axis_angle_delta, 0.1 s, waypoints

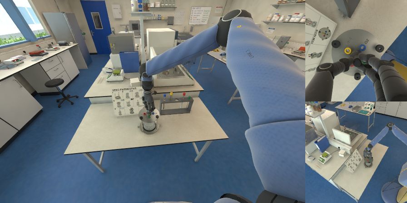R 757 -50 1030, -2 0 -100, -87 -49 2, 7, tips 0 -16 175, 15 15 177, -15 11 178. Base. Camera 140 -14 1642, 76 -9 -65, -12 -99 0

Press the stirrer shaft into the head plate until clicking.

position: -0.1 0.0 -0.1; rotation: -0.45 -0.08 -0.89 0.7; gripper: 0.0; thumb: 0.0 2.3 -1.1; index: 0.0 -1.8 -0.8; middle: 0.0 -1.9 -0.9
base: 0.0 0.0 0.0
